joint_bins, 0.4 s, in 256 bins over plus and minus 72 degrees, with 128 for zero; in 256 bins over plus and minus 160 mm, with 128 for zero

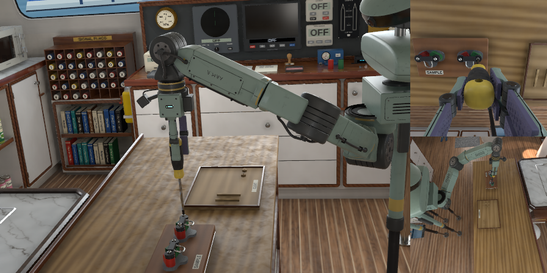R joints -60 117 72 70 69 115 -12, 729 187 244, 0 0 -100, -11 -99 0, 31. Torso joints 618. Base. Camera 584 1419 685, 6 -95 -31, -100 -4 -7

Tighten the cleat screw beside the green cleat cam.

128 127 127 129 129 129 215 0 129 128 128 128
